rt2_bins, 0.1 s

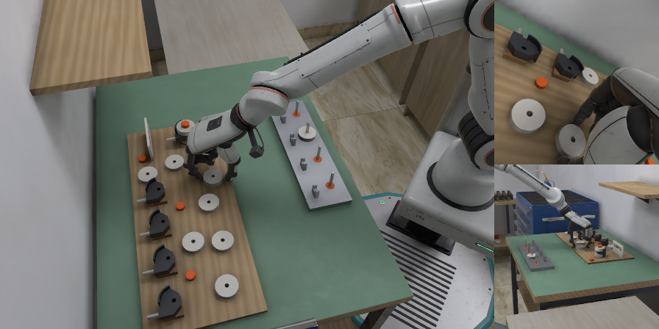R 409 -538 32, -1 0 -100, 45 -89 0, 35, tips 21 27 177, 21 106 178, 9 61 105, -14 57 94, -30 55 85. Base. Camera 889 -112 827, -53 -36 -77, -55 84 -1

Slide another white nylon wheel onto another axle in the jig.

0 128 128 128 128 128 128 202 128 130 128 128 126 128 128 128 128 128 128 128 128 128 128 128 128 128
